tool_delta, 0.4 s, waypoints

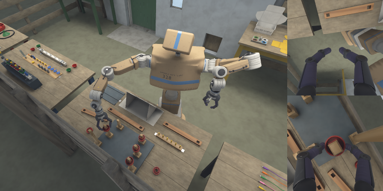R -350 1181 600, 17 91 -38, -92 1 -38, 49, tips 0 -33 146, 0 33 146. L 440 996 668, 4 100 -3, -75 5 66, 20, tips 0 19 146, 0 -18 147. Base. Camera 2200, -3 79 61, 100 4 0

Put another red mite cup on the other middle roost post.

R500500500500500501499t500498500i500501500 L500500500500500500501t500500500i500500500 B500500500
